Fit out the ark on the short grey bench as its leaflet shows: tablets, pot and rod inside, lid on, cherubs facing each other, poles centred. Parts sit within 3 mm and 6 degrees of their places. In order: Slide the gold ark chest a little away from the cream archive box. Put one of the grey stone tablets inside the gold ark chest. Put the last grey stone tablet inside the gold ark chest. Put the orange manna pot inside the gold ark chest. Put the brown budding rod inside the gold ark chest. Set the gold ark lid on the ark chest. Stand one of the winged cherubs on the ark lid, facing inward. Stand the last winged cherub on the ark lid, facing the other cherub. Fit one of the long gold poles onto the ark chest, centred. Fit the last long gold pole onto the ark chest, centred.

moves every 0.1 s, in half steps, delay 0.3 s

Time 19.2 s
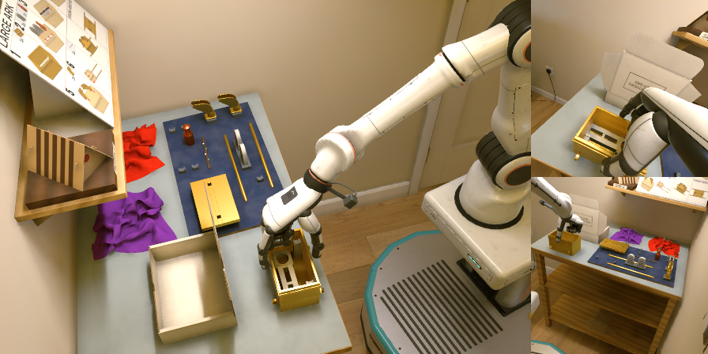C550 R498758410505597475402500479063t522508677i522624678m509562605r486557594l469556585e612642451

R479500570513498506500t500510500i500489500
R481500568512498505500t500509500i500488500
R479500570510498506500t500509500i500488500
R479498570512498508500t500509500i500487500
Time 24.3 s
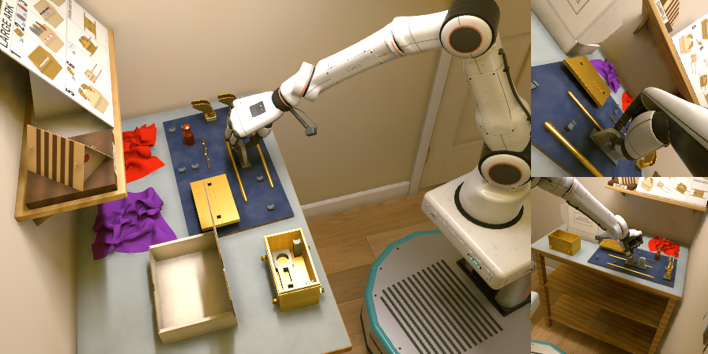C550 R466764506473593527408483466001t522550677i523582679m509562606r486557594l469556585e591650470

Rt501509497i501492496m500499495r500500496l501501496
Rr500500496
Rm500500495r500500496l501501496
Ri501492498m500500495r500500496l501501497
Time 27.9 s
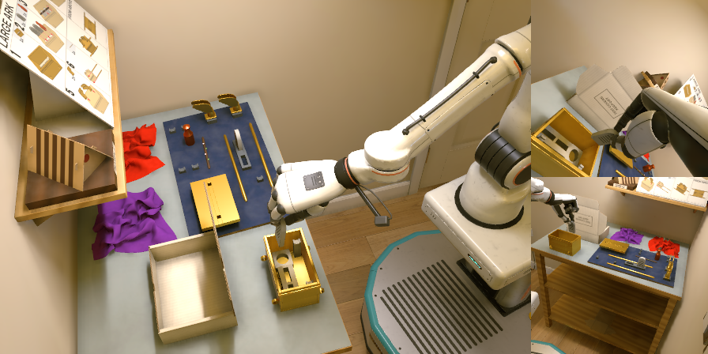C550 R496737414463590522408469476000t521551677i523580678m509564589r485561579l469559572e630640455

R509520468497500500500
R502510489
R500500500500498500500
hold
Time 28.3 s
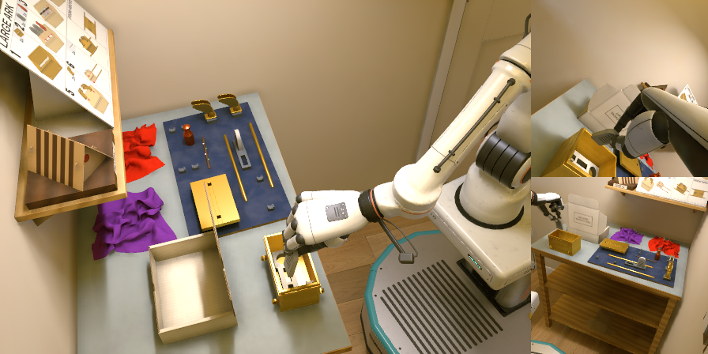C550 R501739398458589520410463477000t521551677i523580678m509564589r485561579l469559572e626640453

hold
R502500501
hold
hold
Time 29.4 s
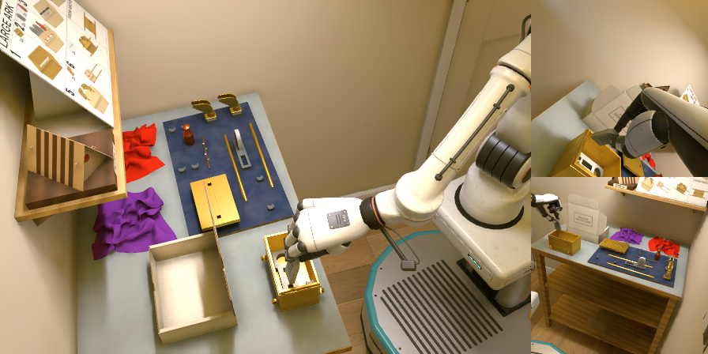C550 R501741397459589520410463478000t521551677i523580678m509564589r485561579l469559572e625640452

R500552503
R502536501
R502520501
R502512501
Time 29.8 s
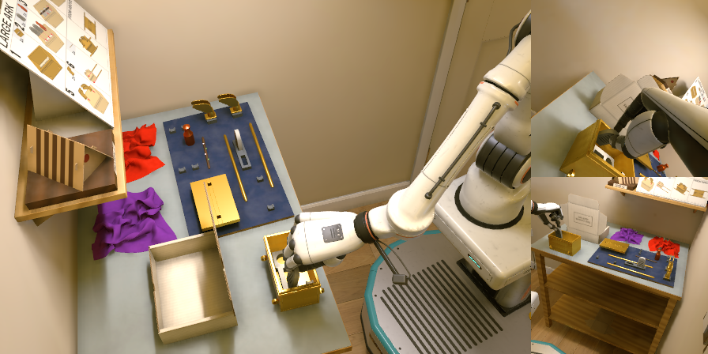C550 R501755398463590522407467481000t521551677i523580678m509564589r485561579l469559572e617641446

R500506500
hold
hold
R500498503
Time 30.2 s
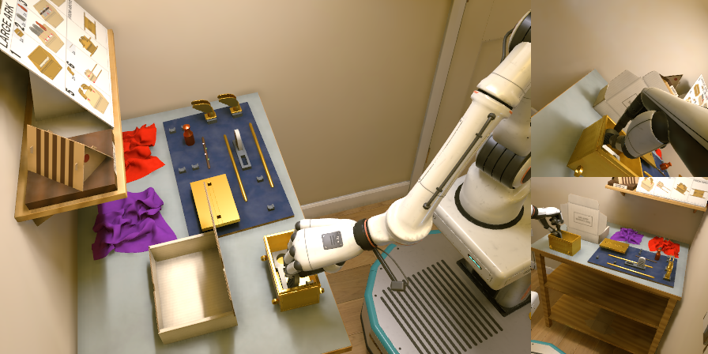C550 R501758398463590522408467481000t521551677i523580678m509564589r485561579l469559572e615641444

hold
hold
R502498501
hold
hold
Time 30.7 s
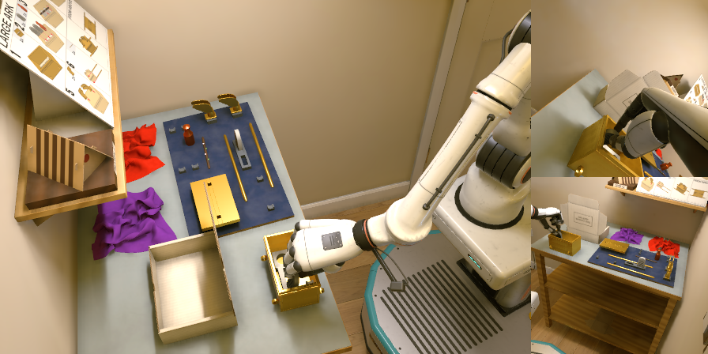C550 R501758398463590522408467481000t521551677i523580678m509564589r485561579l469559572e615642444

R502502501
R502508501
R503508503
hold
R505500504
R506500505
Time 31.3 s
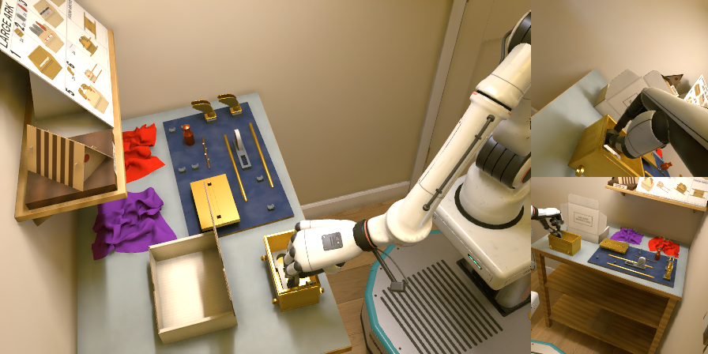C550 R501760398463590522408467481000t521551677i523580678m509564589r485561579l469559572e614642443

R506500505
R506500505
R503502503500500497500
R499502502502500494500
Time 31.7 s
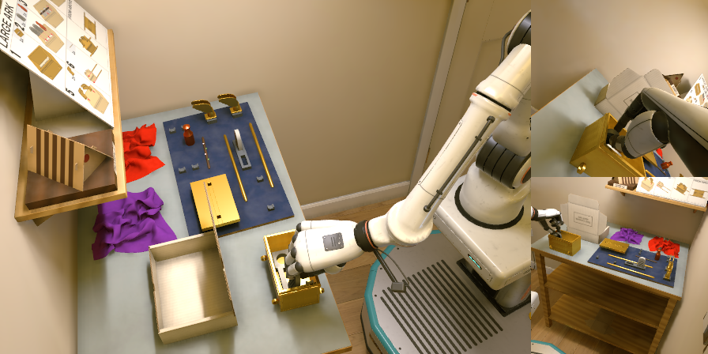C550 R502760399463590522408467481000t521551677i523580678m509564589r485561579l469559572e615642444

R493502499505500491500
R490502496506500490500
R491502495505498491500
R495500496
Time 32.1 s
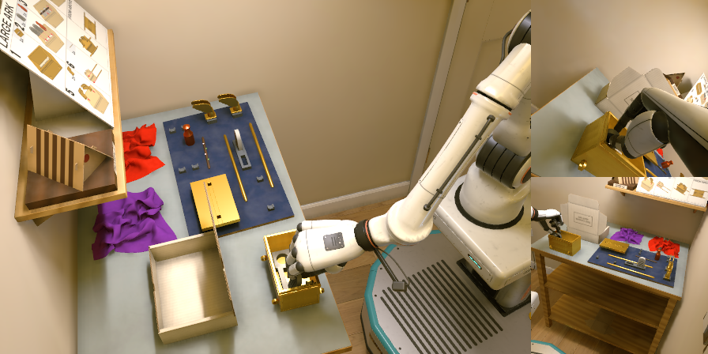C550 R502761399466591523407470480000t521551677i523580678m509564589r485561579l469559572e614642443

R500498500501500498500
hold
hold
hold
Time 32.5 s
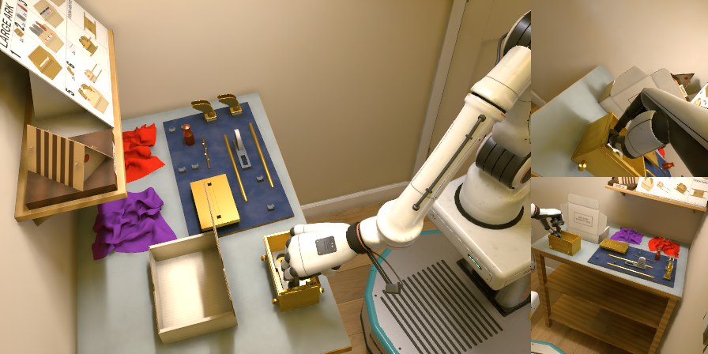C550 R500761398470592526405475479000t521551677i523580678m509564589r485561579l469559572e612642442

hold
R500498503
hold
R500498503
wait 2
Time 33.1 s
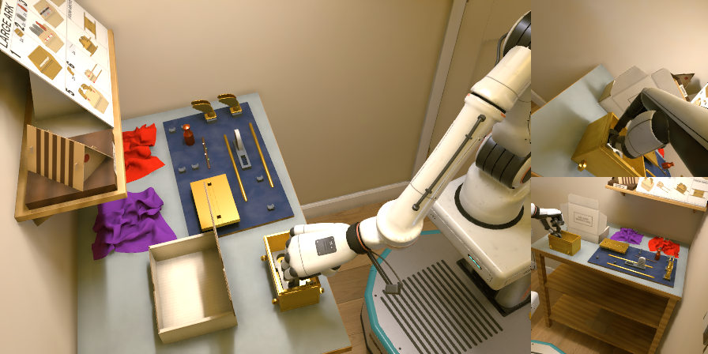C550 R500761398470592526405475479000t521551677i523580678m509564589r485561579l469559572e612642442

R497500500503500497500
R494502498505502491500
R491502495506502490500
R493502496506500490500
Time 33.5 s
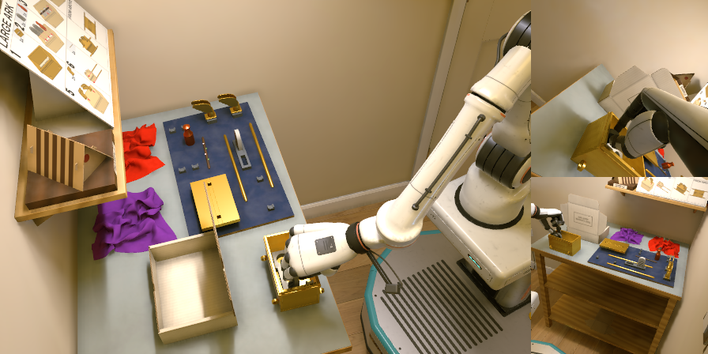C550 R500761398471592527405476479000t521551677i523580678m509564589r485561579l469559572e612642442

R493500496506500490500
R493500496505500491500
R496500499504500495500
hold
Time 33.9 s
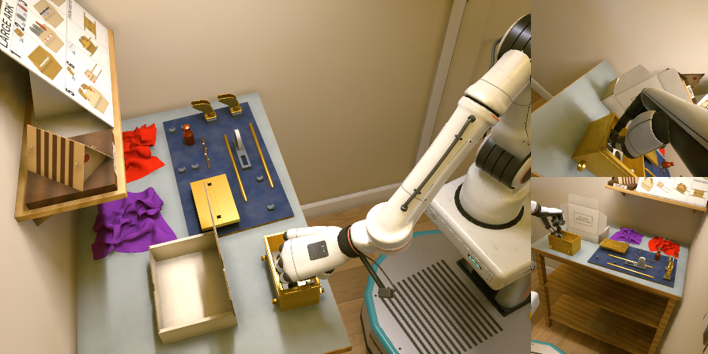C550 R499762397479593531403485479000t521551677i523580678m509564589r485561579l469559572e609643439

hold
Rt501507498i501494498
R503498503t500502499i500498499
R504498501t500499500i500501500l500500501
R504498501t500499500i500502500l500500501
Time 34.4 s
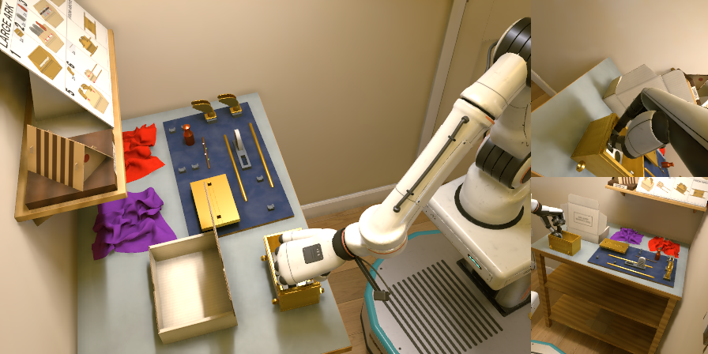C550 R498763397481592533403488478000t521551677i523580678m509564589r485561579l469559572e608644438

Rt500499500i500502500l501500500
Rt500498500i499503500l501500500
Rt500497500i499505500m500499502r500499501l501499501
Rt500498500i499504500m500500503r500499502l500499502
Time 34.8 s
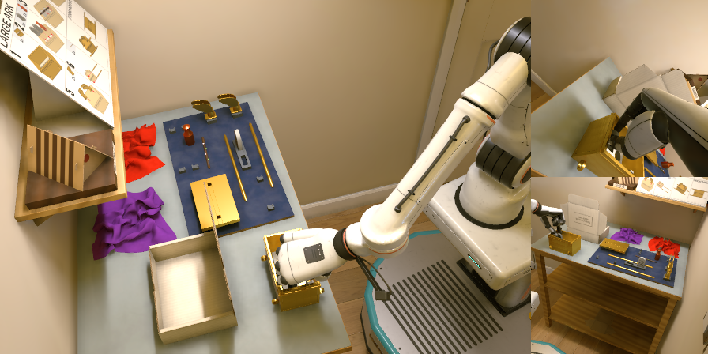C550 R499763397481592533403488478002t521549677i523581678m509564589r485561580l468559573e608644439

R500494503m500498509r501497508l501496504
R502476501t500499500i500502500m500499506r500498505l502496505
R502456504m500496507l501498507
R499446513m500498506r500497505
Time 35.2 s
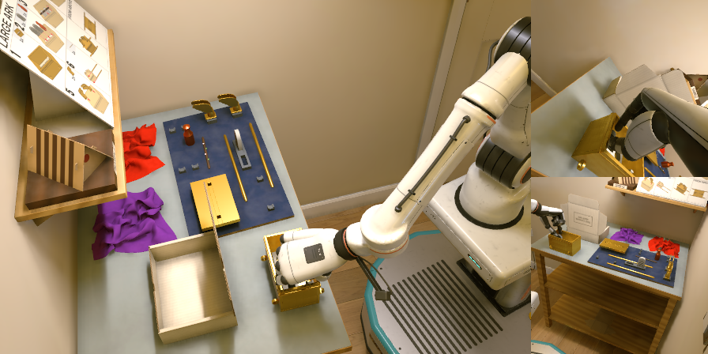C550 R499762397481592533403488478006t521547677i522585678m509564592r485560581l468558574e608644439

R492450528l500501504
R484470558500500497500m500500503l501500503
R475488587500500494500m500501502r500500502
R470498601499500492500m500501502r500501502l501500502
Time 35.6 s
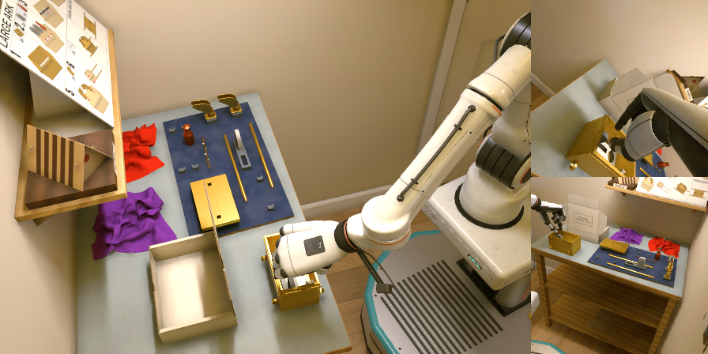C550 R498754398481592533403487478006t521546677i522587678m509560601r486556589l469555581e613642443

R468498604501502490500
R469498603504502490500m499501502r500501502
R469498600504502490500
R470498601504502490500r500501501
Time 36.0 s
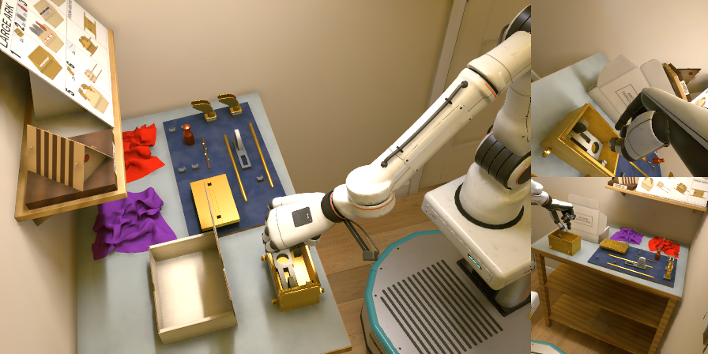C550 R493751416486593532403493478006t521546677i522587678m509561604r486556592l470555584e614641448

R469496603504502490500
R469498603502502491500
R470498601502500494500
R472498603
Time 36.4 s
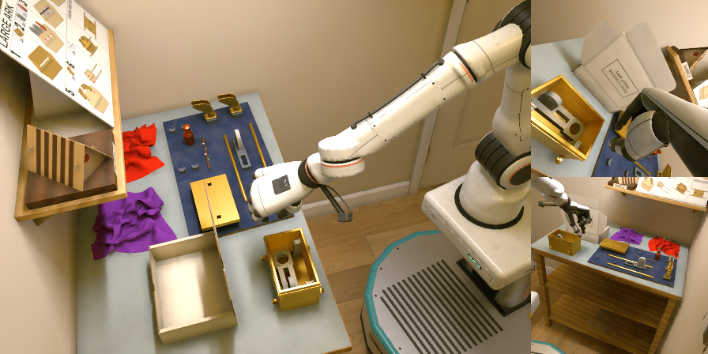C550 R487751438494594534402502479007t521546677i522587678m509561605r486557594l470555585e611642450

R473498601500498503500
R473498601500496506500
R476496601501494508500
R480498591499494510500
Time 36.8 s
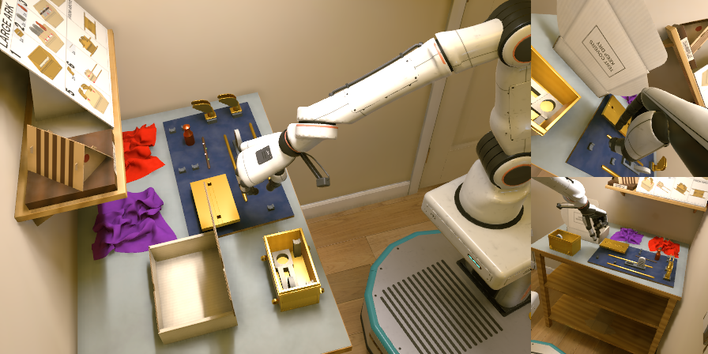C550 R480752460498594534402506479007t521546677i522587678m509561605r486557594l470556585e605643454

R483498578498494511500
R484500573498494511500
R484498573498496511500
R484498571499496510500
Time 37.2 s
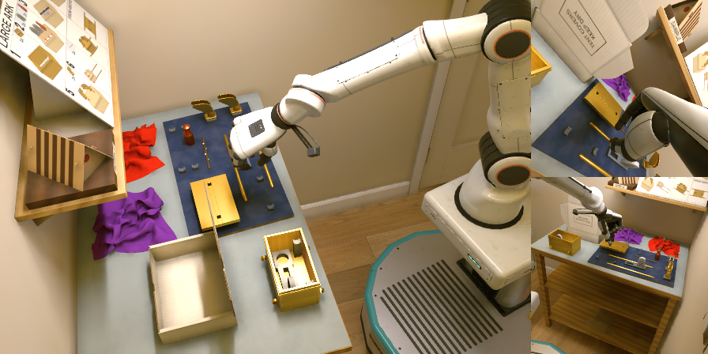C550 R474751480492594532403500475007t521546677i522587678m509561605r486557594l470556585e602644458

R485500569499494510500
R483498575498494511500
R480498584498494511500i501500500m499500500
R477500588496494510500
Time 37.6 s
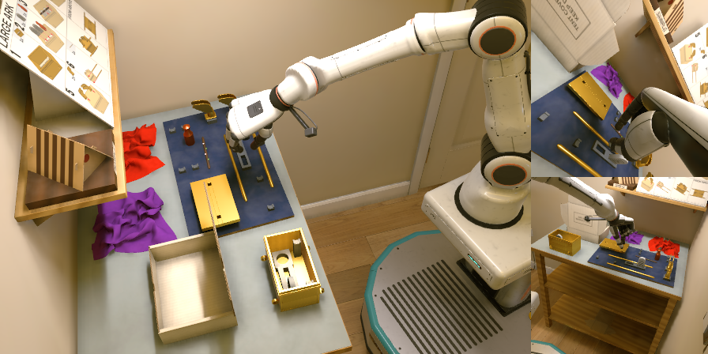C550 R470751495484594530404492471007t521546677i522587678m509561605r486557594l470556585e598645463

R477506591498496509500
R482518569500498506500
R489530543500498503500
R496522517
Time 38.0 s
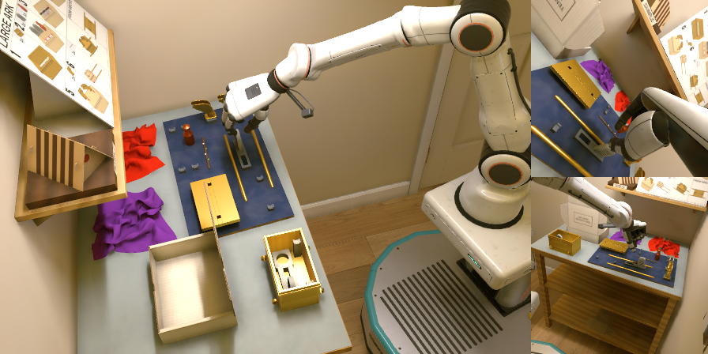C550 R464752514476593526407485468006t521546677i523587678m508561605r486557594l470556585e592650472

R500508506
hold
hold
hold
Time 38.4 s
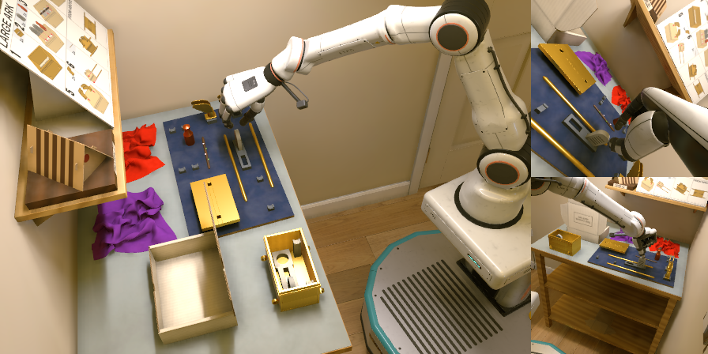C550 R462757522474593526407483467006t521546677i523587678m508561605r486557594l470556585e588653476

Rm499500500
R503496497
R501496496
Rm499500500
Ri501500500
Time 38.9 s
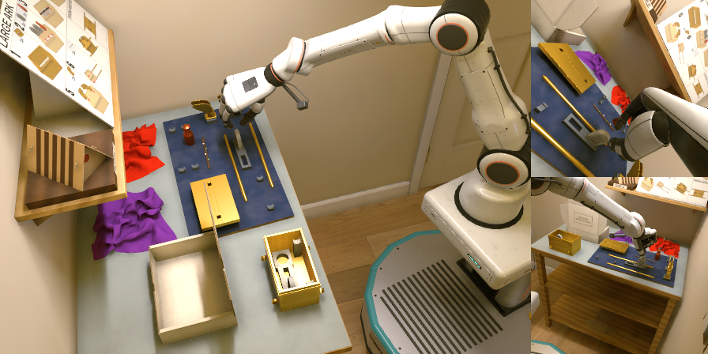C550 R462757522474593526407483467007t521546677i524587678m507562605r486557594l470556585e588652476

hold
R504498498m499500500
hold
Rm499500500
hold
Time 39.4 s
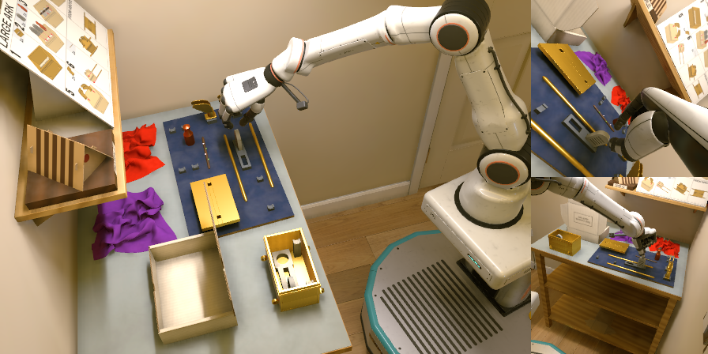C550 R462757522474593526407483467006t521546677i525586678m506562606r486557594l470556585e588652476

Ri500501500m499500500
Ri501501500m499500500
Ri502502501
Rt500491502i502514503m498500507
Rt499471503i504530504m500506533
Rt500452501i508547501m499544563
Rt501450497i509541499m504574561
Rt501465495i505529496m497576536
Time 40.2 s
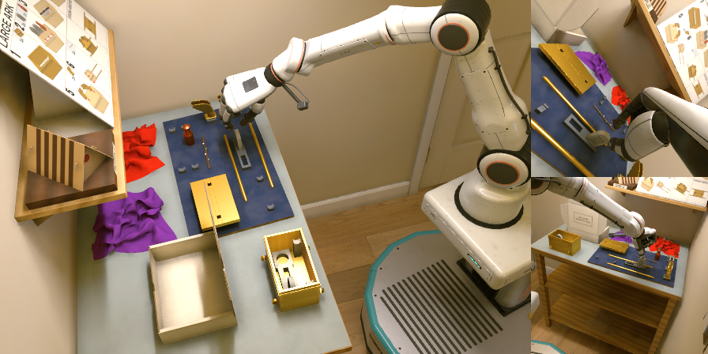C550 R462757522474593526407483467015t521541678i528593680m504562611r486557594l470556585e588652476

Ri503517496m495541508
Ri500510497m498519499
Ri498505498m501508499
Ri498503499m502506500
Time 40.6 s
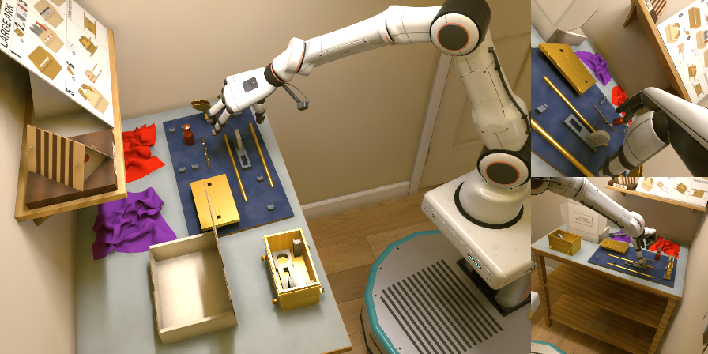C550 R462757522474593526407483467131t522487676i538641679m506637679r486557594l470556585e588652476

Ri496501500m501487500
Ri492500500m499453489
Ri491499500m500424458
Ri491500499m502434435
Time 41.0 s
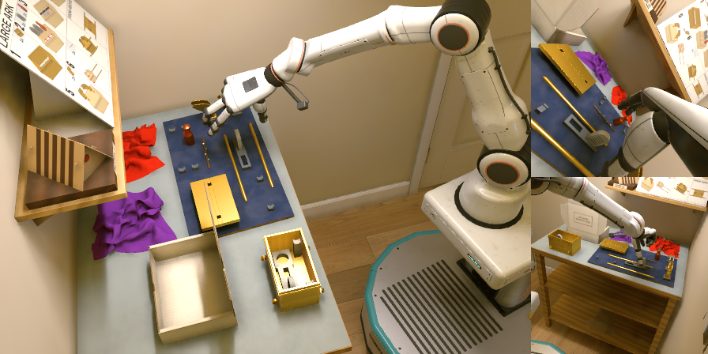C550 R462757522474593526407483467136t521484675i537649677m506648678r486557594l470556585e588652476

Ri495501499m499464447
Rm498488473
Ri497502499m501497490
Ri498500500m501499493
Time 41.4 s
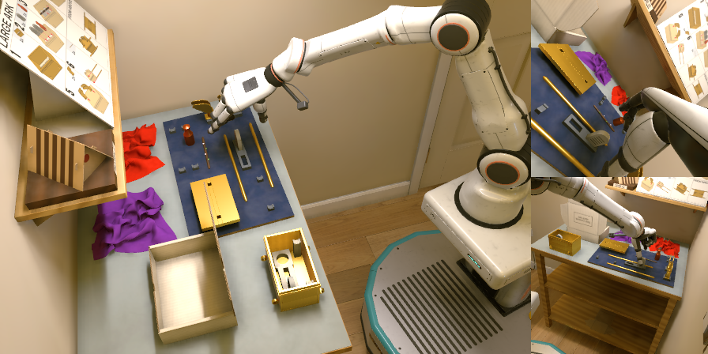C550 R462757522474593526407483467101t521484675i528645678m506568625r486557594l470556585e588652476

Ri498500500
hold
Rt500507502i499491502m501500500
R501498498t500512502i499485502
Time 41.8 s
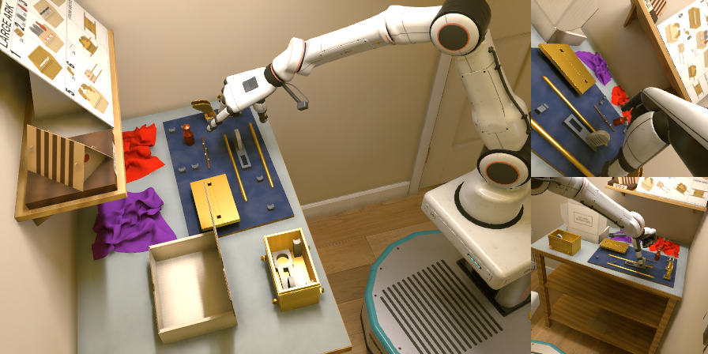C550 R462757522474593526407483467100t521484675i523649676m508562607r486557594l470556585e588652476

Rt500515501i499483501
Rt500511500i500488500
R501498498t500509499i500489500
Rt500510500i500488500
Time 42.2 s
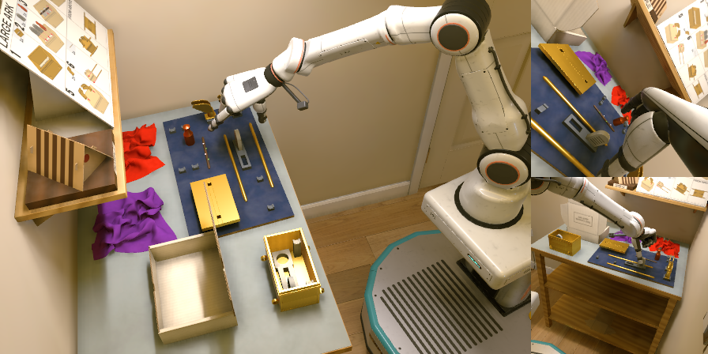C550 R462757522474593526407483467084t522493677i522636678m509562606r486557594l470556585e588652476

Rt500512500i500488500
Rt500512500i500489500
Rt500510500i500488500
Rt500510500i500488500
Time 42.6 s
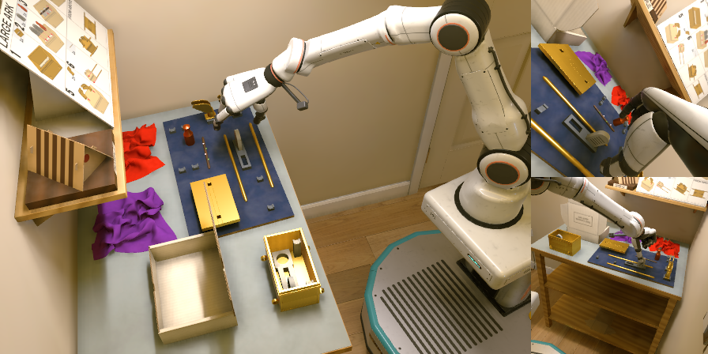C550 R462757522474593526407483467063t522507677i522621678m509562606r486557594l470556585e588652476

Rt500510500i500488500
Rt500510500i500488500
Rt500510500i500488500
Rt500510500i500487500
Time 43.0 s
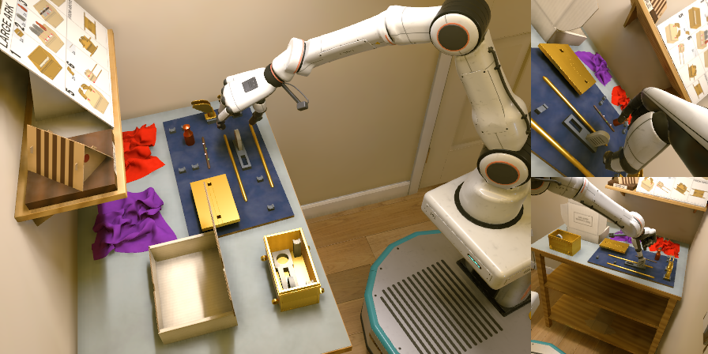C550 R462757522474593526407483467042t522520677i522606678m509562606r486557594l470556585e588652476

Rt500511500i500494500
Rt500511500i500494500
Rt500511500
Rt500503499i501493499m500500499
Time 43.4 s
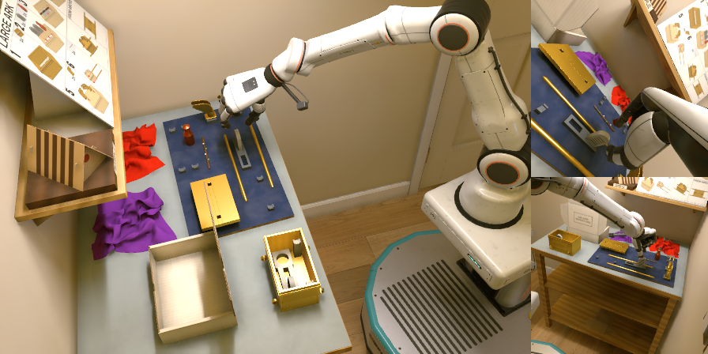C550 R462757522474593526407483467022t522533677i522591678m509562606r486557594l470556585e588652476

Rt501514496i503482495m500500496r500501497l500500497
Rt500503500i499500500m499500500r499500500l501500500
Rt500508498i500495498m500500499r500500499l500500499
Rt499494502i498510502m500500502r500500502l500500502
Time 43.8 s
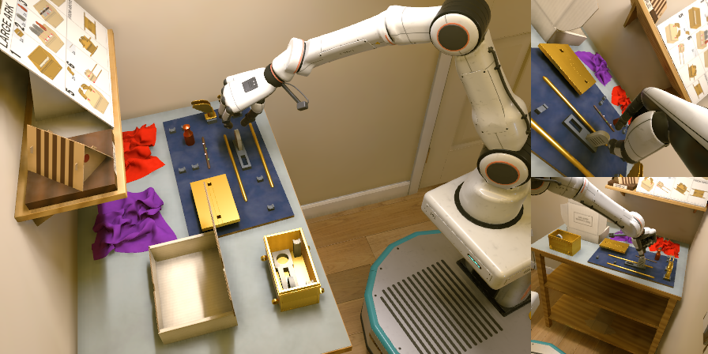C550 R462757522474593526407483467009t522543676i523585678m509562605r486557594l470556585e588652476

Rt499498501r500500501l500500501
hold
hold
hold
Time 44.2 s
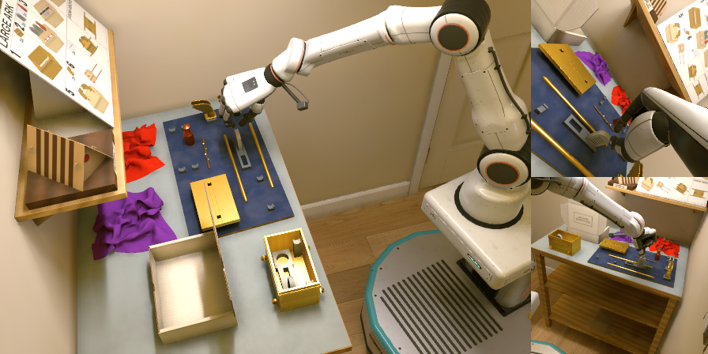C550 R462757522474593526407483467003t522548676i523582677m509562605r486557593l470555584e588652476

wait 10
R500510497
R500522497502498501500
R500528497
R501524498500500500500
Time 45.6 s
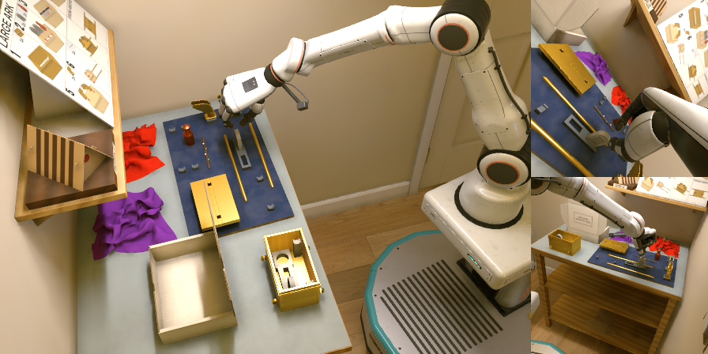C550 R462757522474593526407483467006t521547677i522585678m509562605r486557594l470555585e588653476

R503518497
R503514497
hold
hold
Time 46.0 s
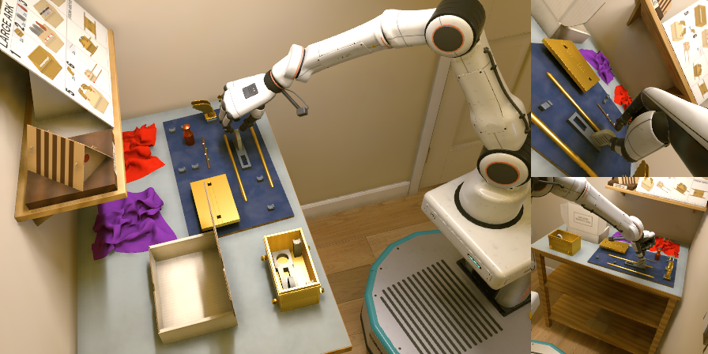C550 R462763521474593526407483466006t521547677i522585678m509562605r486557594l470555585e585654477

hold
hold
Rt500503500i500499501
Rt500506500i500497501
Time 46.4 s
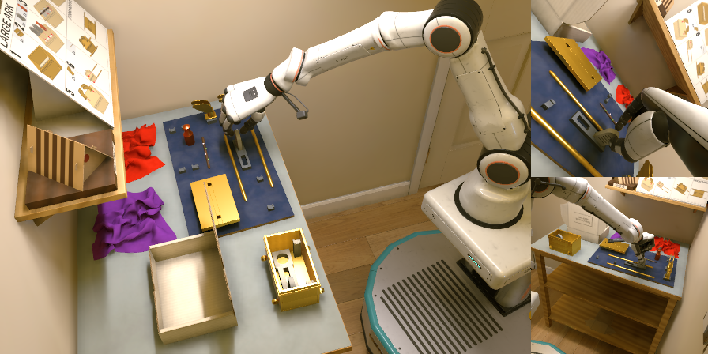C550 R462764521473593526407483466006t521547677i522586678m509562605r486557594l470555585e585654477

Ri500496500
Rt500505500i501494500
Rt500499500
Rt500503499i501496499m500500499r500500499l500500499
Rt501507497i501493497m500500495r500500496l501500496
Rt501509497l501501496
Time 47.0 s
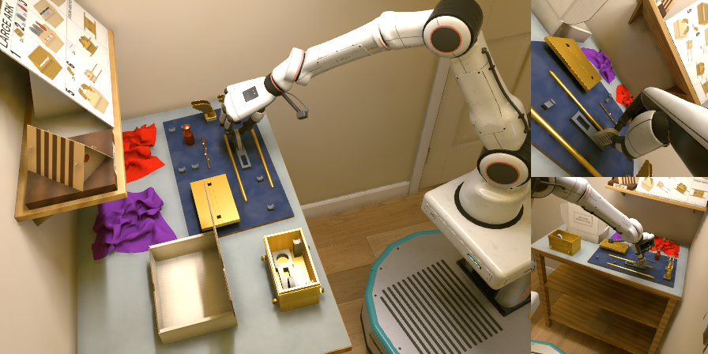C550 R462764521473593526407483466000t521552677i522582679m509562605r486557594l470555585e585654477

Rt501509498i501493498m500500495r500500496l502501496
Rm500500496r500500496l501501496
Rm500500496r500500496
Rm500500496r500501496l500501497
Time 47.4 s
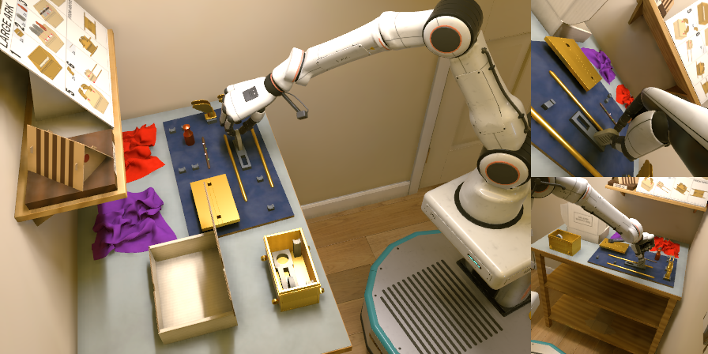C550 R462764521474593526407483466000t522552676i523581678m509562601r486557590l470556581e585654477

Rm500500496r500501496l500501497
Rm500500496r500501496l500501497
R500490500m500500496r500501496l500501497
R501480498m500500496l500501497
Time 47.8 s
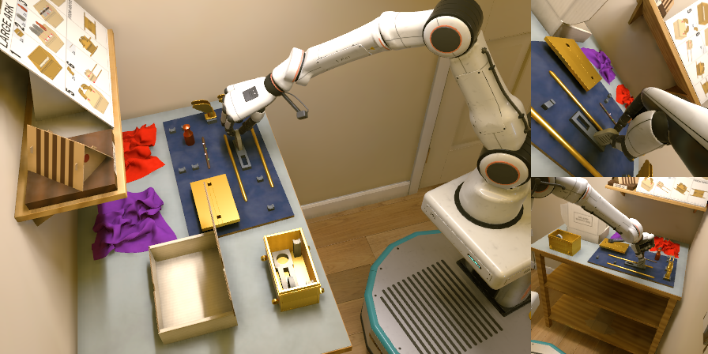C550 R462764521474593526407483466000t522552677i523581678m509563596r486557585l470557577e585654477

R503472497m500501496r499502498l500501498
R505464494
R505444488501500498500
R507424480501502496500r500502499
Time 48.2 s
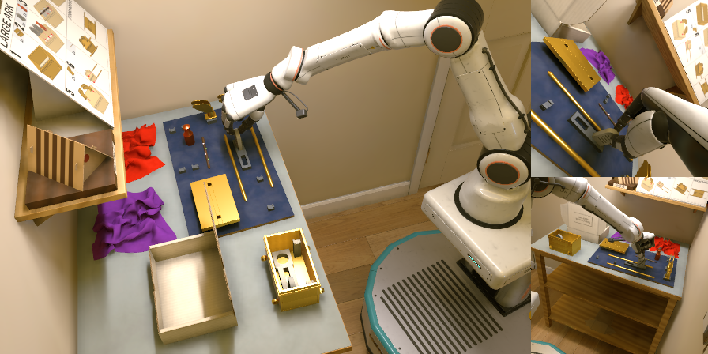C550 R462762521473593526407483466000t522552677i523581678m509563591r486558581l469559573e586654477

R513416461501504493500
R519422442502506489500
R524448420503508487500
R527474404503510484500
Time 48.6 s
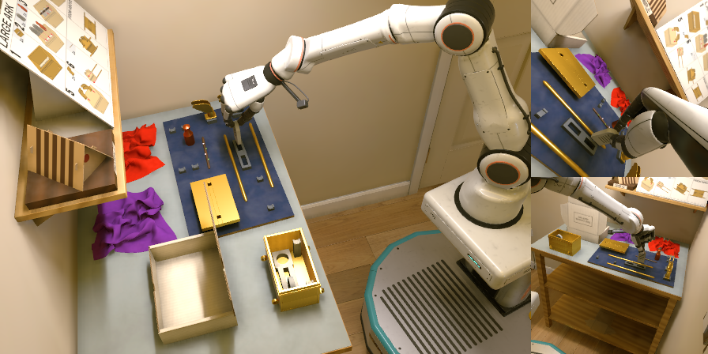C550 R463749518475593527407485467000t522552677i523581678m509564589r486560580l469559572e593649472

R531492397502510483500
R531494397503510484500
R532498396502508486500
R532498396501506490500
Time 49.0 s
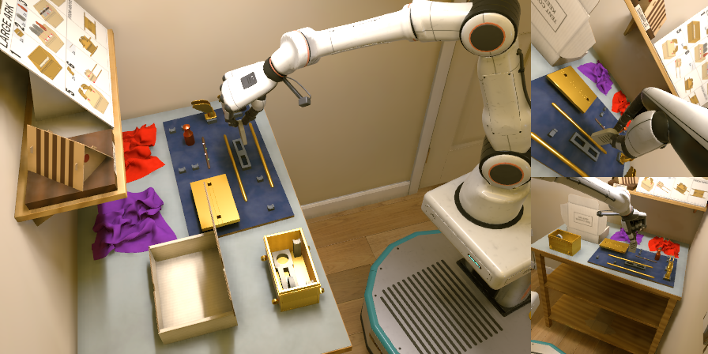C550 R468740501486595530404495472000t522552677i523581678m509564589r486561580l469559572e601645462

R532498398498504496500
R534498397496504499500
R535500398495502503500
R537500400494500510500
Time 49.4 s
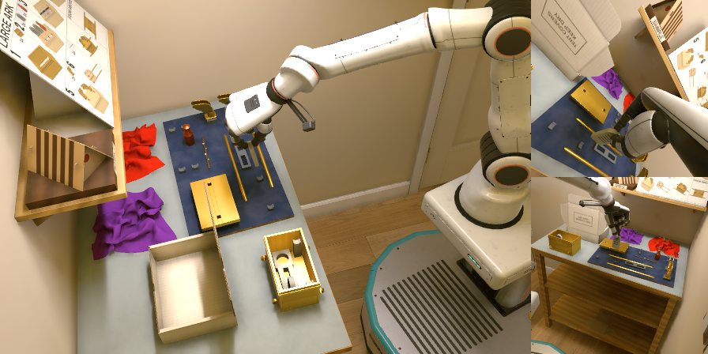C550 R475740479496595532402503478000t522552677i523581678m509564589r486561580l469559572e608642456

R538498404494498516500
R539498406493496518500
R532500417493496518500
R528502431493498515500
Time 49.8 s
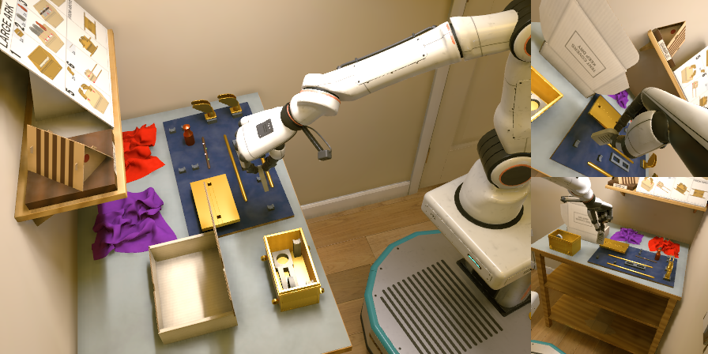C550 R483740457490595529402497479000t522552677i523581678m509564589r486561580l469559572e618641453

R524502442493498515500
R524502442494496513500
R524502439494496513500
R523502440494498513500
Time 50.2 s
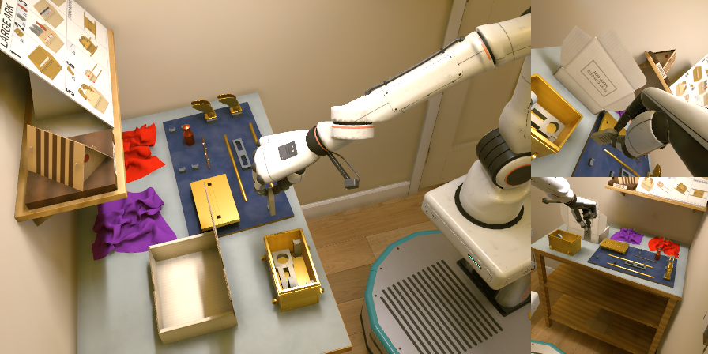C550 R488739440477594526404483478000t522552677i523581678m509564589r486561580l469559572e627640454

R524502436495498515500
R528500421495498515500
R531500416494498513500
R526500427495500509500
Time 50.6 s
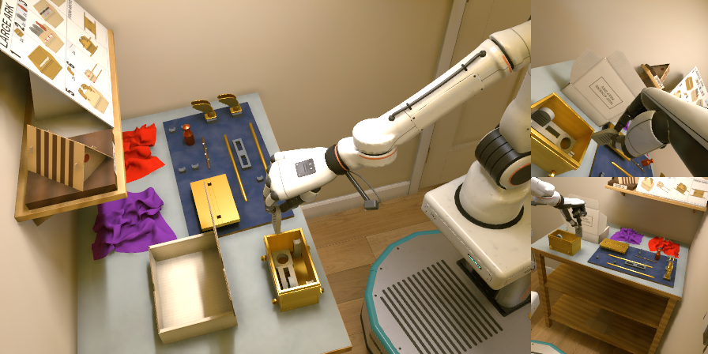C550 R493740427467592522407472477000t522552677i523581678m509564589r486561580l469559572e631640455

R518502452496500505500
R508500478
hold
hold
